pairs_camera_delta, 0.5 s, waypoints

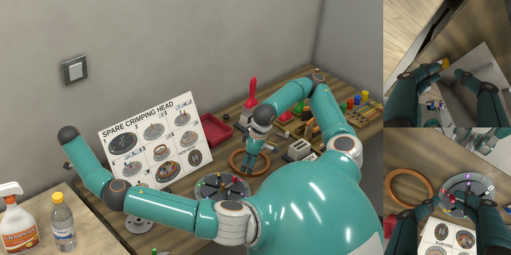R 199 134 1865, -13 74 66, -36 58 -73, 26, tips 0 -22 146, 12 21 146, -12 21 147. L -308 198 1841, 34 72 60, 13 -67 73, 27, tips 0 23 145, 12 -21 147, -12 -21 147. Base. Camera 2172, 2 -78 -63

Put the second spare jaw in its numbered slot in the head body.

R: position x=+0 y=+0 z=+0 rotation rx=+0.1 ry=-0.4 rz=-0.3 thumb thumb_x=+0 thumb_y=-1 thumb_z=+0 index index_x=+0 index_y=+0 index_z=+0 middle middle_x=+0 middle_y=+0 middle_z=+0 | L: position x=+0 y=+7 z=+6 rotation rx=+0.0 ry=+0.0 rz=+0.0 grip=-9 thumb thumb_x=+0 thumb_y=-5 thumb_z=+0 index index_x=+0 index_y=+5 index_z=+0 middle middle_x=+0 middle_y=+5 middle_z=+0 | base forward=+0 left=+0 turn_left=+0.0
